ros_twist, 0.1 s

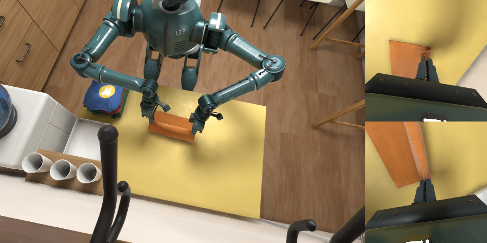R 464 -1 846, 32 4 -95, 94 -10 32, 4. L 479 216 844, 31 -9 -95, 95 -3 32, 4. Base. Camera 776 159 1796, -33 -1 -94, -19 98 6

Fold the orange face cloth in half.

right_twist: {linear: {x: -0.091, y: 0.010, z: -0.039}, angular: {x: 0.02, y: -0.20, z: 0.04}}
right_gripper: {position: 0.003}
left_twist: {linear: {x: -0.091, y: 0.009, z: -0.039}, angular: {x: -0.09, y: -0.23, z: -0.02}}
left_gripper: {position: 0.002}
cmd_vel: {linear: {x: 0.000, y: 0.000}, angular: {z: 0.00}}
